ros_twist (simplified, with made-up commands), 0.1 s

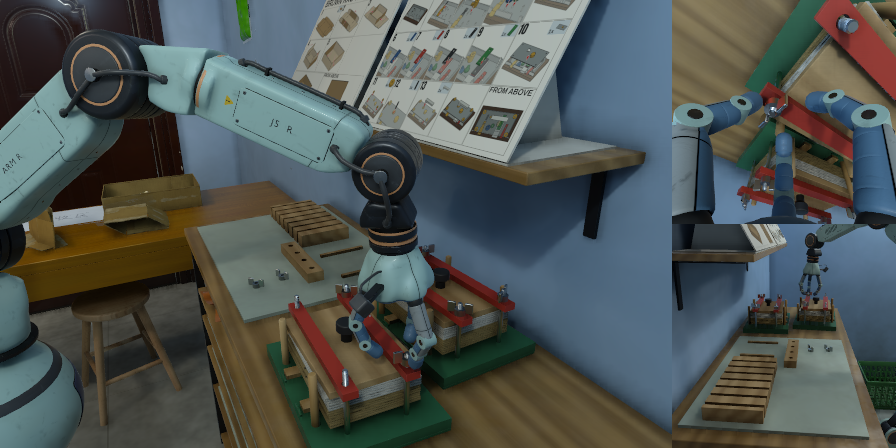R 363 -515 132, 6 -3 -100, 25 97 -1, 46, tips 0 -31 147, 27 16 146, -27 16 147. Base. Camera -61 -865 513, 63 69 -35, 73 -68 -4

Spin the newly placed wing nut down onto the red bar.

twist: {linear: {x: -0.027, y: 0.086, z: 0.004}, angular: {x: -0.02, y: 0.02, z: -0.23}}
gripper: {position: 0.046}
thumb: {thumb_x: 0.000, thumb_y: 0.000, thumb_z: 0.000}
index: {index_x: 0.000, index_y: 0.000, index_z: 0.000}
middle: {middle_x: 0.000, middle_y: 0.000, middle_z: 0.000}
cmd_vel: {linear: {x: 0.000, y: 0.000}, angular: {z: 0.00}}
